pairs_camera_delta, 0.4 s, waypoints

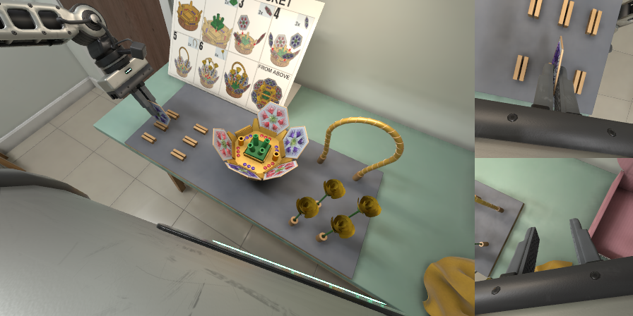R 499 27 270, -6 -9 99, 99 -9 6, 40. L -217 -128 556, 41 65 64, -48 75 -45, 4. Base. Head 19 60. Camera 504, 0 -50 -87

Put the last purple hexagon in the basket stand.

R: position x=+0 y=+0 z=+0 | L: position x=+84 y=-6 z=-28 rotation rx=-12.2 ry=-11.6 rz=-20.7 grip=-4 | base forward=+0 left=+0 turn_left=+0.0 | head pan=+0.0 tilt=-0.1
